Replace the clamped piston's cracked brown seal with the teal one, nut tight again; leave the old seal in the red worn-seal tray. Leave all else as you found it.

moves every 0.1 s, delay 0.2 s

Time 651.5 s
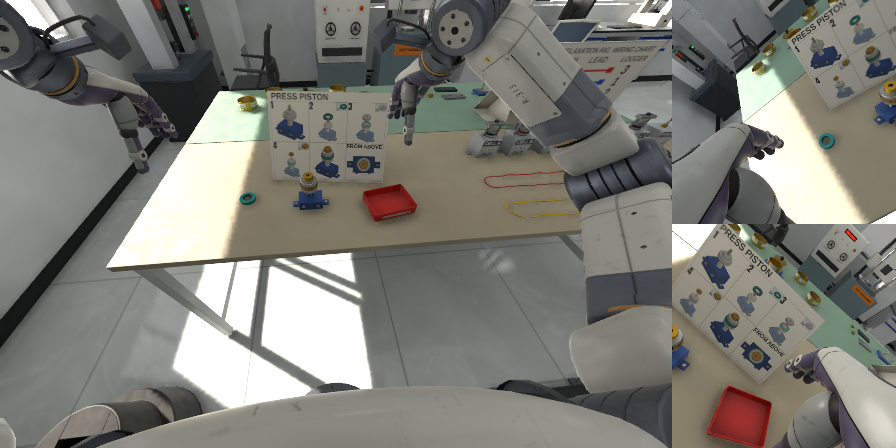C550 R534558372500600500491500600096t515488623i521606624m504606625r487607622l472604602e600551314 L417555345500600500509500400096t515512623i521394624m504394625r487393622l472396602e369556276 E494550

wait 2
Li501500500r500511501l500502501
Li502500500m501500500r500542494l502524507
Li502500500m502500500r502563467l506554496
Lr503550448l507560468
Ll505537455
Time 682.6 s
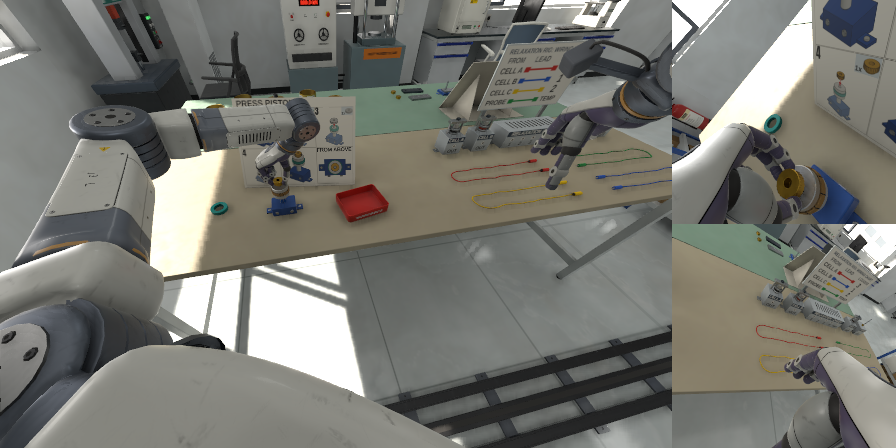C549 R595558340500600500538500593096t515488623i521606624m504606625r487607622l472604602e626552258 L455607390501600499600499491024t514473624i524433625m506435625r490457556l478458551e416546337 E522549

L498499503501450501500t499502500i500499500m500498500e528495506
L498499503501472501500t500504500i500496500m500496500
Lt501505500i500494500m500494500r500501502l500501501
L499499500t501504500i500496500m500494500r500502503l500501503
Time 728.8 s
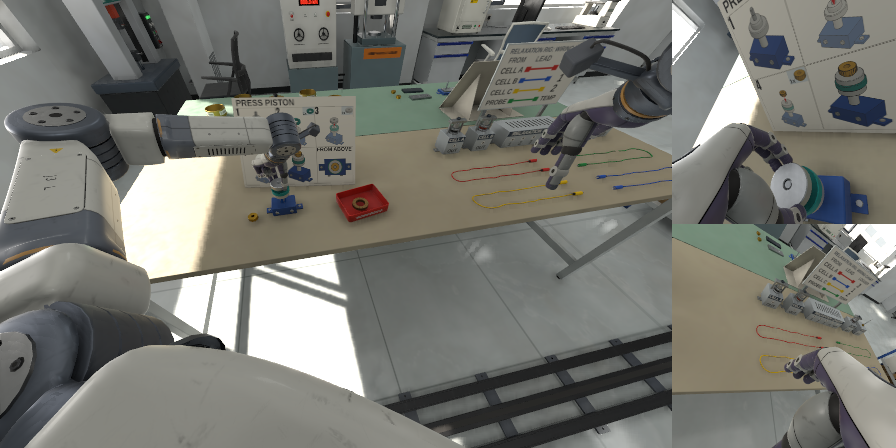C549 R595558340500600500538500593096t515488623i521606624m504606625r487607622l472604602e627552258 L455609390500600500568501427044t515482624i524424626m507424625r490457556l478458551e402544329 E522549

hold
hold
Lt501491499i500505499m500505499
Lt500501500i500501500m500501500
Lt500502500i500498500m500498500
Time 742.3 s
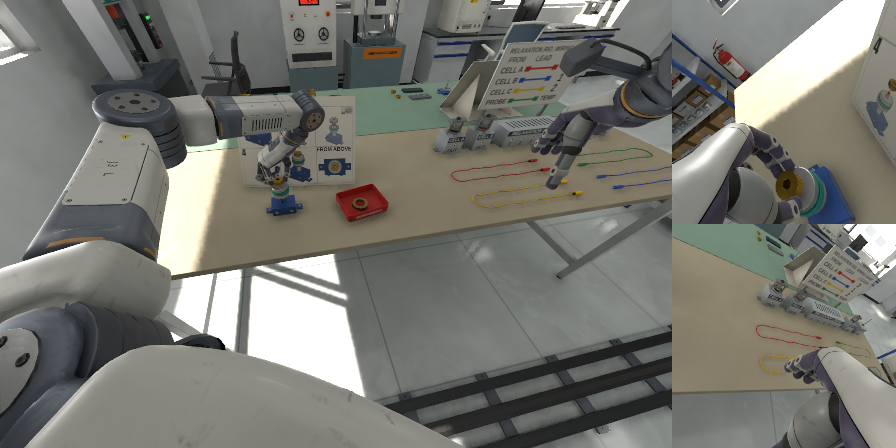C549 R595558340500600500538500593096t515488623i521606624m504606625r487607622l472604602e626552258 L455606391500600501597500525025t515473624i523433625m506433625r490460565l479461559e423543339 E522549

L499500500500559500500t503471489r500500497e460490481
L499500500499560500500t502474491i499511497m501511496r500500497l500500498
L499500500499560500500t501479493i499509498m501509497r500500497l500500498
L499500500500561500500t500485496i499506499m501506498l500500498e452506469
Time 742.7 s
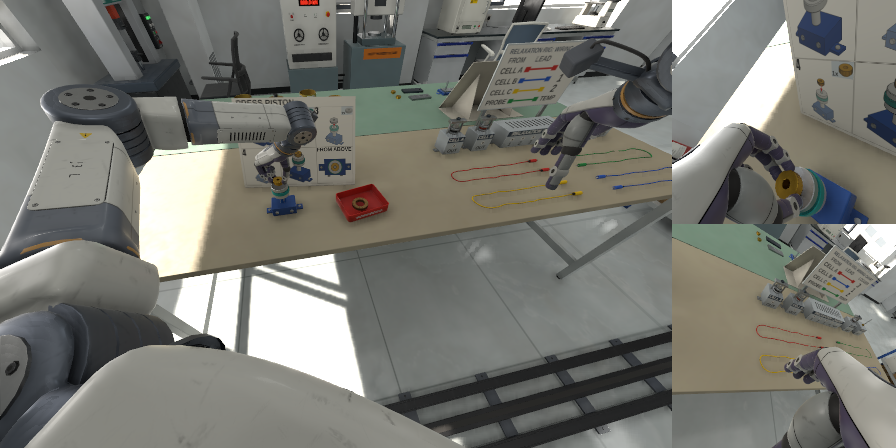C549 R595558340500600500538500593096t515488623i521606624m504606625r487607622l472604602e626552258 L455606391500600500588500453022t516472624i523435625m505435624r490460561l479460555e412540335 E522549

L499501501500560500500t499490497i499504499m500504499r500499497l500499498
L499501501500558500500t498493498i500502499m500503499l500499498
L499501500500556499500t498495499i500501500m500501500e466509469
L499501500500551499500r499498500
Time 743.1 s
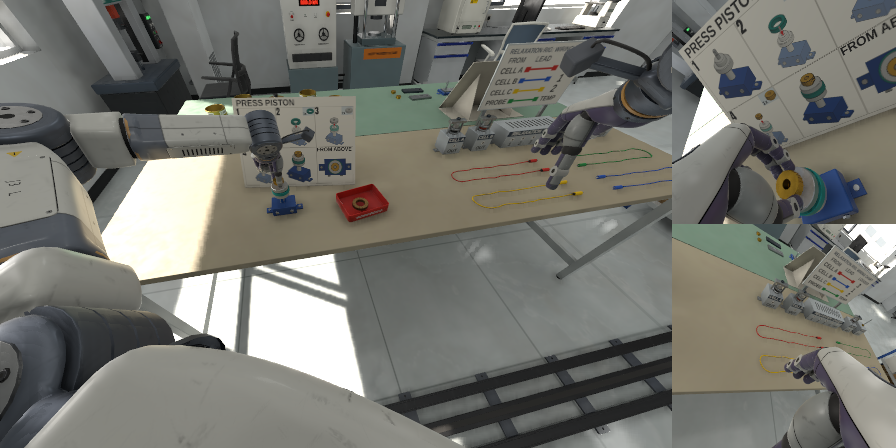C549 R595558340500600500538500593096t515488623i521606624m504606625r487607622l472604602e627552258 L455606391499600499534500406023t516473624i523434625m506434625r491460558l479460553e394541323 E522549

L499501500500546499500t499490498i499504499m500504499
L499501501500542499500t499488497i499506498m500506498r499499500
L499501501500540499500t499490497r500499499l500499499
L499501501500539499500i500505499
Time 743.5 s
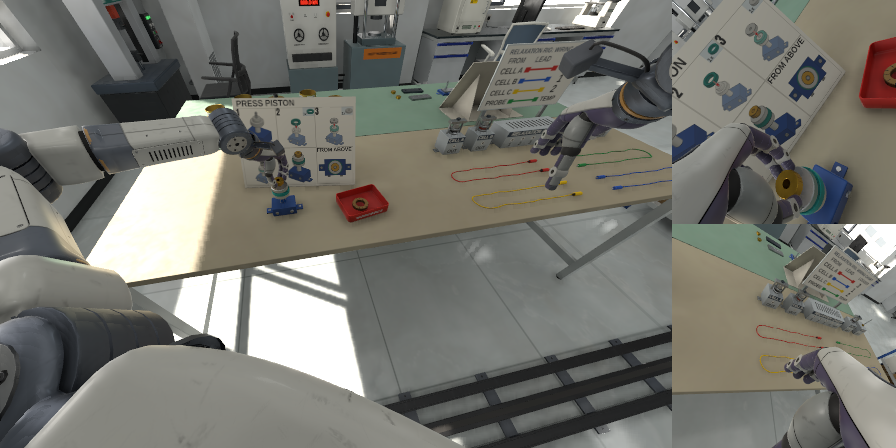C549 R595559340500600500538500593096t515488623i521606624m504606625r487607622l472604602e627552258 L455606390499600499457499410024t515472624i523433625m506433625r490458557l479459552e384545314 E522549

L499501501500539499500
L500500501500542499500t499488497i499506499m500506498r500500499e509511511
L500500501500544499500t499486496i499507498m500507497e515516518
L500501501500549500500
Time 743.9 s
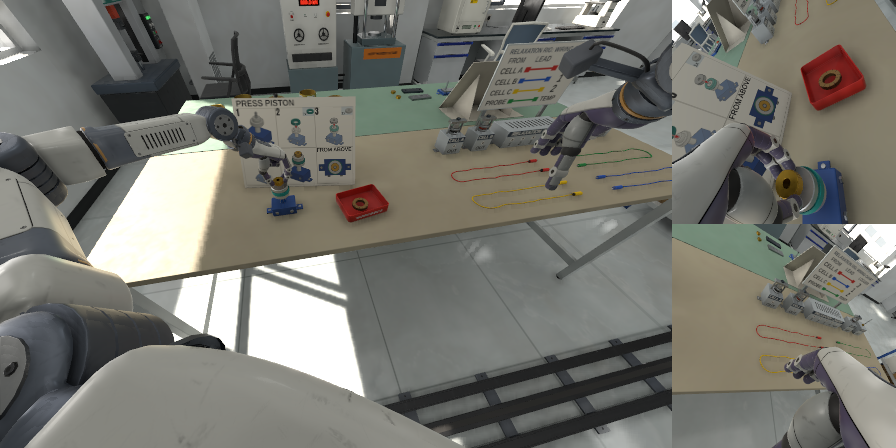C549 R595559340500600500538500593096t515488623i521606624m504606625r487607622l472604602e626552258 L454606390499600500416499446024t515472624i524434625m506434625r490457556l478458551e384547314 E522549

L500501501500555500500m500507498
L500500501499558500500
L501500501499559499500
L501501501499560500500t500493498i499504499m500504498
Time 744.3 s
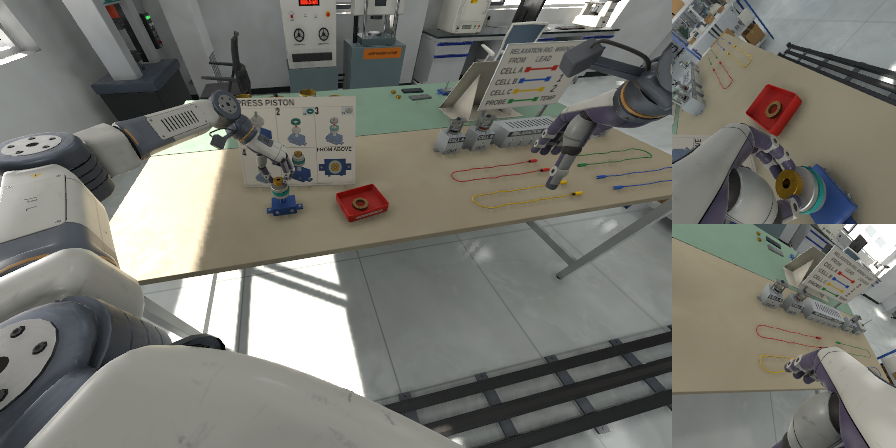C549 R595558340500600500538500593096t515488623i521606624m504606625r487607622l472604602e626552258 L454606391499600501401499514023t515472624i524434625m506434625r490457556l478458551e393551323 E522549

L501500500499561500500t501500500i500501500m500500499e561498531
L501500500499548500500t500502500i500498500m500498500
L501499500499525500500t500504500i500496500m500496500
Li500496500m500496500
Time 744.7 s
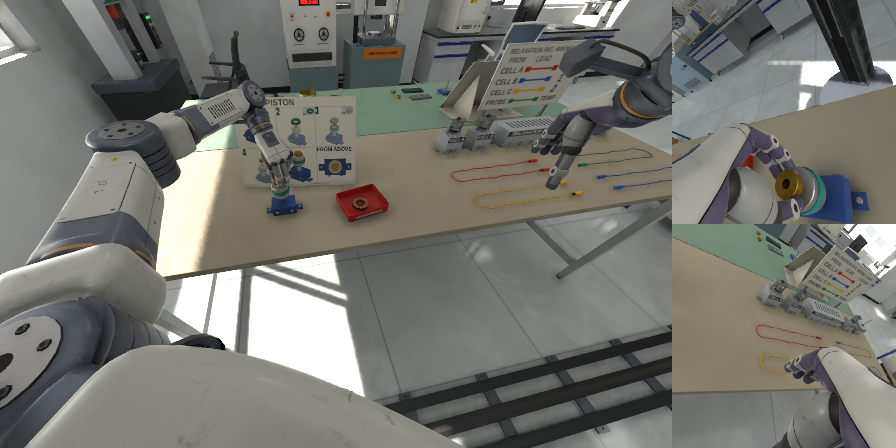C549 R595558340500600500538500593096t515488623i521606624m504606625r487607622l472604602e626552258 L455606391500600501443499582025t516474624i524434625m506433624r490457556l478458551e415553337 E522549

Lm500497500
Lt499501500i500498500r500501502l500501501
L500501501500496501500t499502500m500498500r500503503l501503503
L501501501500477501500i500499500r500502506l500501504
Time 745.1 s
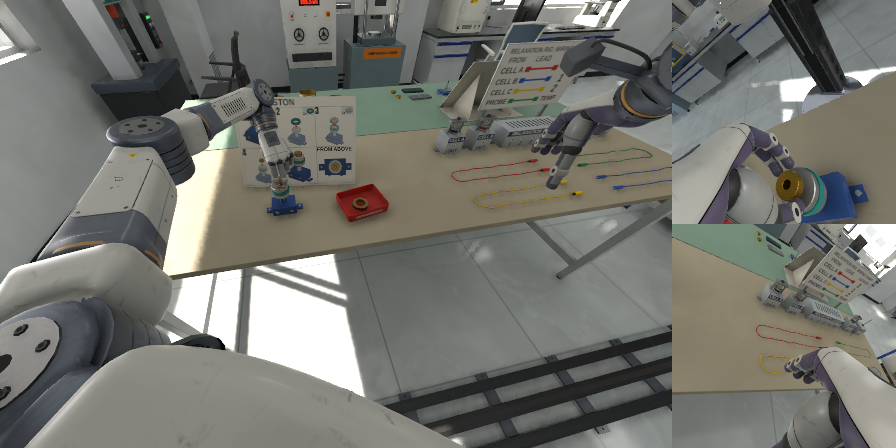C549 R595558340500600500538500593096t515488623i521606624m504606625r487607622l472604602e627552258 L455606391500600500454500589033t516477624i524429625m506429625r490457556l478458551e421552339 E522549

L500501500500456500500i500499500r500501504l500501503
L498499499500443500500t500501501m501500501l500499504e442499472
L498498499501440499500r500500502l501501504
L500498499501440499500r500500502l501501504
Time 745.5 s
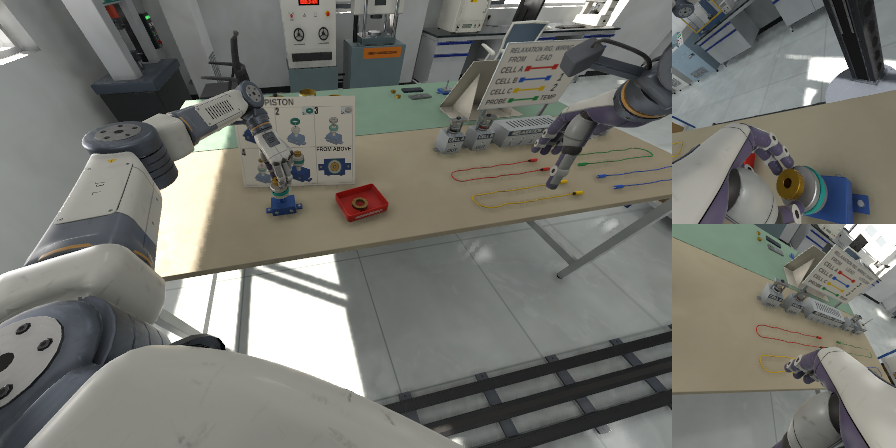C549 R595558340500600500538500593096t515488623i521606624m504606625r487607622l472604602e626552257 L455606391499600500423499564036t515479624i524428625m506427625r490460561l478460555e413553336 E522549

L501499500501440499500r500500502e452495463
L501499500501445498500r500500502
L501499500501450498500r500500502
L500500499501455499500r500500502
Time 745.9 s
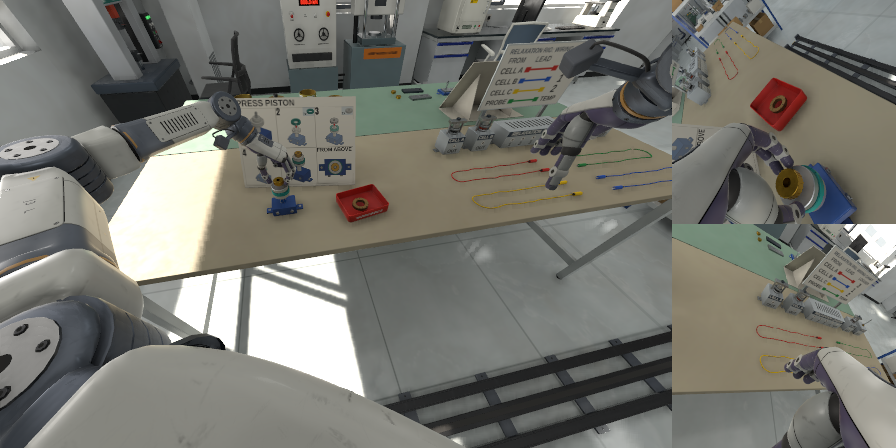C549 R595559340500600500538500593096t515488623i521606624m504606625r487607622l472604602e626553257 L454607391498600500401498486037t515479625i524428625m507427626r490460564l479461559e392553323 E522549

L500499500501457499500
L501500500501458500500
L501500500501459500500
L501500500500458500500
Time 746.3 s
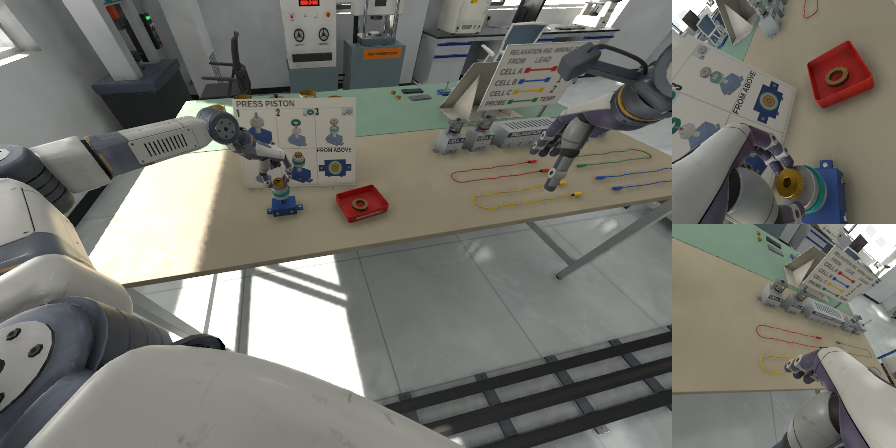C549 R595559340500600500538500593096t515488623i521606624m504606625r487607622l472604602e627552257 L454607391499600500429499430037t515479625i524427625m507427626r490460566l479461560e384551314 E522549

L500499500501457499500
L501499501501453500500e514497515
L500500501500448500500
L501499501500444500500e533493531
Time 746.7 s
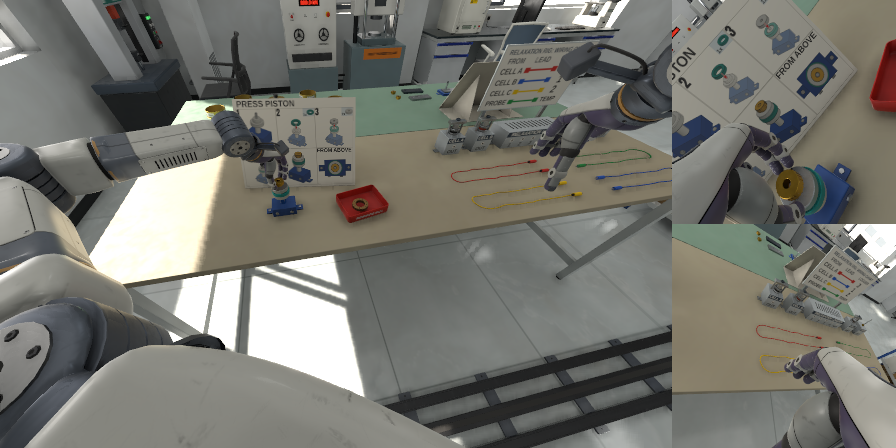C549 R595559340500600500538500593096t515488623i521606624m504606625r487607622l472604602e627552257 L455607390500600500480500402037t515479625i524428625m507427626r490460566l479461560e384551314 E522549

L501500501500441501500
L500500501500441501500
L500501500500440501500e547500532
L500501499499440501500e547500528
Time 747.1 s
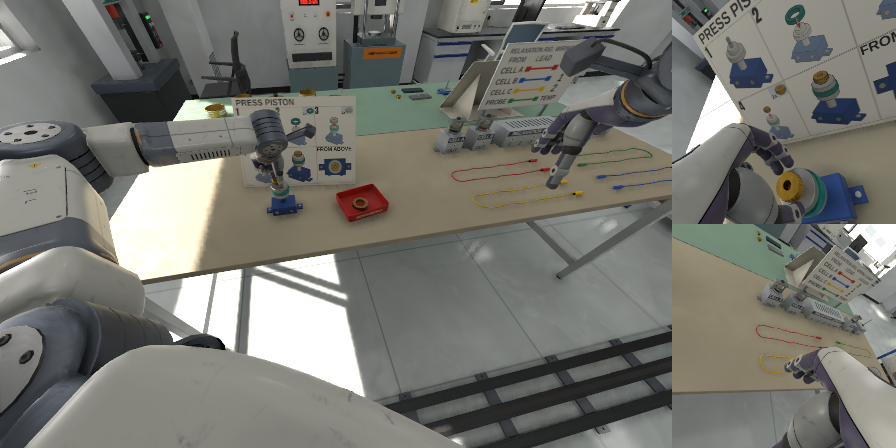C549 R595558340500600500538500593096t515488623i521606624m504606625r487607622l472604602e626552258 L455606391501600500546500411037t515479625i524427625m507427626r490460566l479461560e395548325 E522549

L501501499499440501500t500498500m500502500e548492524
L501501499498440500500t500494500i500504501m500506500e549480520
L501499499499440500500e547475515
L500498499499440500500t500496500i500505500e544478511
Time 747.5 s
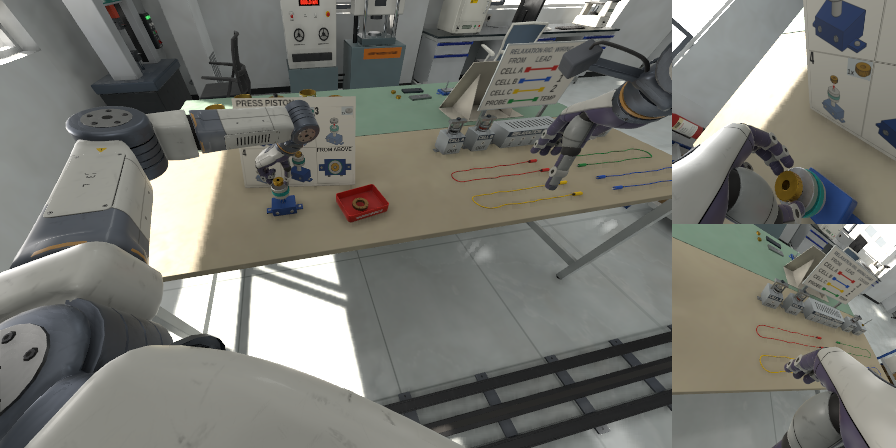C549 R595559340500600500538500593096t515488623i521606624m504606625r487607622l472604602e627552258 L455607391500600501597500475036t515479625i524427625m507428626r490460566l479461560e413547336 E522549

L500499500500441500500t501496499i499502499m500502499e536493509
L500498501500469500500t502490497i499503498m499504498r500500498l500499498e521493504
L500500500499514500500t501488497i499504499m499506498r500500497l501500497
L499500500499547500500t501488497i499505499m500506498r500500497l501500497
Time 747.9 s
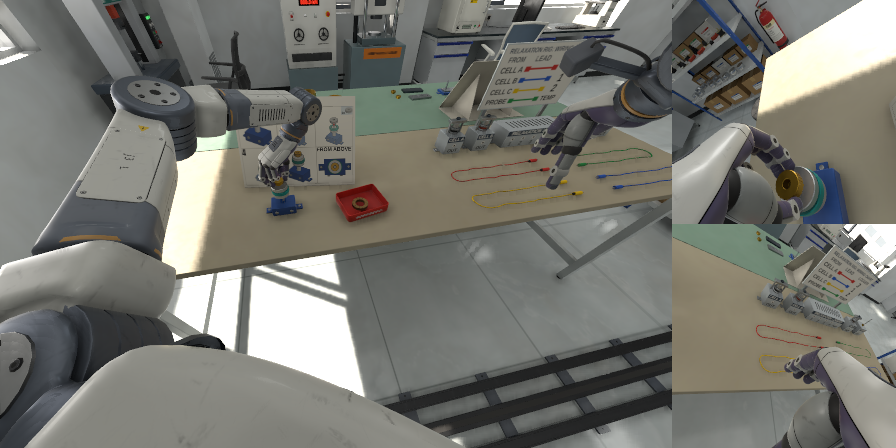C549 R595558340500600500538500593096t515488623i521606624m504606625r487607622l472604602e626552258 L454606391500600501579500561026t514474625i524433625m507433625r490460566l479461560e429539341 E522549

L499499499500558500500t502482494i499508498m500510496r500500497l501500497
L499499500500559500500r500500497
L499500500500559500500t501482495r500500497l500500498e462490484
L499500500500559500500t500483495m500508497r500500497l500500498e456499481
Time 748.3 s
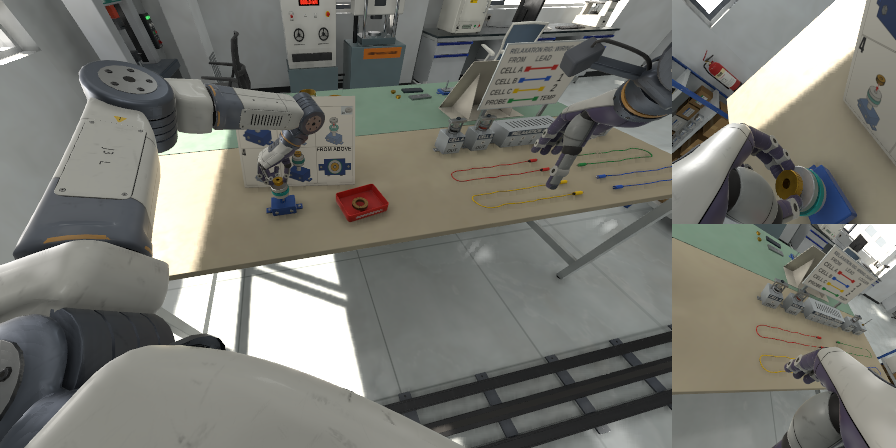C549 R595558340500600500538500593096t515488623i521606624m504606625r487607622l472604602e626552258 L455606391500600500600500504023t516472624i523434625m506434625r490460562l479461556e425534338 E522549

L499500500500560500500t500482495l500500498
L499500501500560500500r500499497l500499498e446520473
L499499501500559500500t499483496i499506499
L499499501500557499500t499484496l500499499
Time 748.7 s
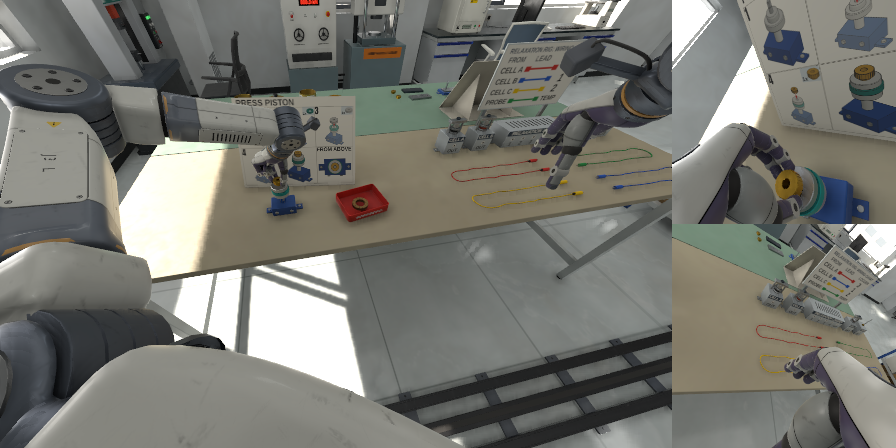C549 R595558340500600500538500593096t515488623i521606624m504606625r487607622l472604602e626552258 L455606390499600500570500428023t515472624i523434624m506434625r491460559l479460553e407533331 E522549

L499499501500556499500t499485496i500505499m500507498r499499499l500499499
L499500501500552499500t499488497i500504499m500505499e471509473
L499500501500546499500t499490498i500503500m500504499r499499499l500499499
L499500501500542499500t499493498i499502500m500504499r500498499
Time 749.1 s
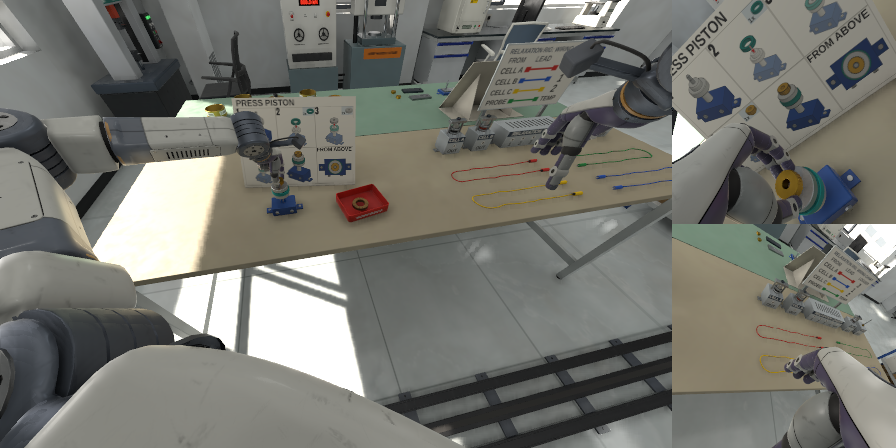C549 R595558340500600500538500593096t515488623i521606624m504606625r487607622l472604602e627552258 L455606390499600499497499400024t514472624i524434625m506434625r490459557l478459552e389541319 E522549

L499500501500540499500t499495499i499501500m500503499
L499500501500538499500t499496499i500501499m500502499r500500501l500500501
L499500501500538499500t499497499i500500499r500501503l501501502
L499500501500539499500r500501503l501501503e506512509
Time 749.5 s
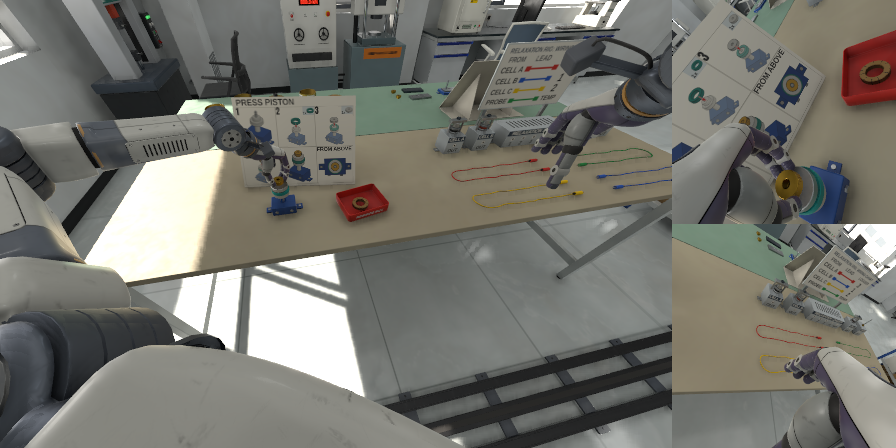C549 R595558340500600500538500593096t515488623i521606624m504606625r487607622l472604602e626552258 L455606390499600500442499419025t514473624i523433625m506433625r490457556l478458551e384543313 E522549

L500500502500542499500t499494499i500502500m500504499e510519514
L500500501499544499500t500489497i499505499m500506498e516521520
L500500501499550500500t500482495i499508498m500509497r500500499l500500499
L501500501499555500500t500484495r500499498
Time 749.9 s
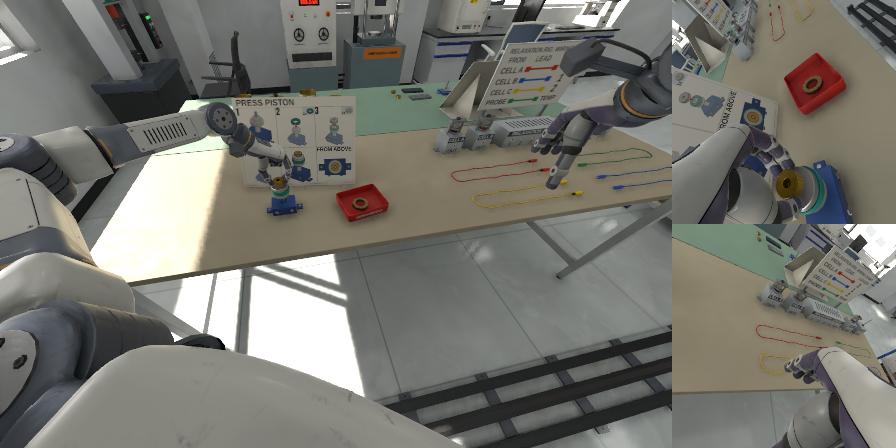C549 R595558340500600500538500593096t515488623i521606624m504606625r487607622l472604602e627552258 L454606391499600501407499463025t514473624i524433625m506433625r490458559l479459554e386548316 E522549

L501500501499558500500t500486496m500508497l500499498
L501500500499559500500t499488497i499506499m500507498
L501500500498560500500t500495499i499503500m500503499
L501500500498560501500t500501500i500499500m500499500r500501501l500501501e562497529
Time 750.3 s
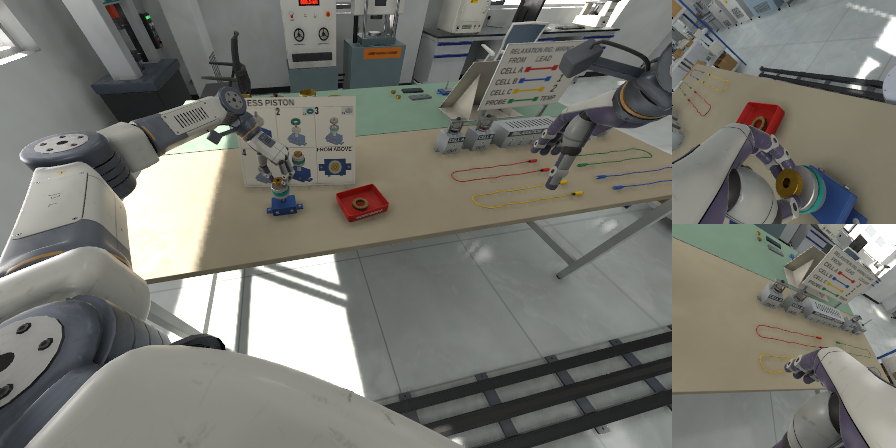C549 R595558340500600500538500593096t515488623i521606624m504606625r487607622l472604602e626552258 L454606391499600501407499538023t515472624i524433625m506434625r490458557l478459552e399553328 E522549

L501500499498543501500t500502500i500497500m500497500
L500499499499521501500t500504500i500495500m500495500
hold
Li500499500
